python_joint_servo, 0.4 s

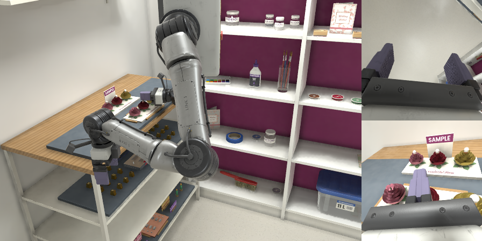R joints 15 61 -97 118 -79 -89 -56, 283 -299 97, 100 -3 -1, -3 -100 -1, 0. L joints -22 44 1 132 42 -101 28, 268 362 111, 0 0 -100, 0 -100 0, 94. Torso joints 549. Base. Camera -79 1251 742, 10 -89 -45, -99 -10 -4
right.servo_j([0.258, 1.060, -1.686, 2.051, -1.379, -1.552, -0.980])
right.gripper.move(0.000)
left.servo_j([-0.378, 0.771, 0.022, 2.311, 0.731, -1.760, 0.485])
left.gripper.move(0.094)
torso.move(0.549)
base.move(0.000, 0.000, 0.000)

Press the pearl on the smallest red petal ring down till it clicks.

right.servo_j([0.270, 1.144, -1.678, 2.171, -1.298, -1.491, -1.028])
right.gripper.move(0.023)
left.servo_j([-0.373, 0.770, 0.020, 2.313, 0.732, -1.764, 0.488])
torso.move(0.548)
